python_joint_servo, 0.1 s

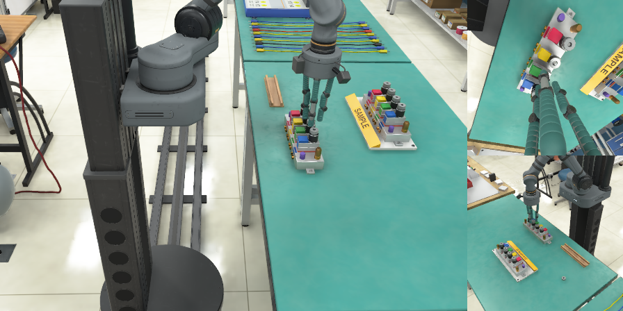R joints -58 80 28 115 -11 43 165, 453 12 105, 0 0 -100, 30 95 0, 31. Torso joints 800. Base. Camera 165 -1079 759, 5 81 -58, 100 -5 3
arm.servo_j([-1.018, 1.393, 0.483, 2.011, -0.194, 0.752, 2.878])
arm.gripper.move(0.031)
torso.move(0.800)
base.move(0.000, 0.000, 0.000)

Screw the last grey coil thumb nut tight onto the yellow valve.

arm.servo_j([-1.011, 1.337, 0.419, 1.992, -0.223, 0.851, 2.786])
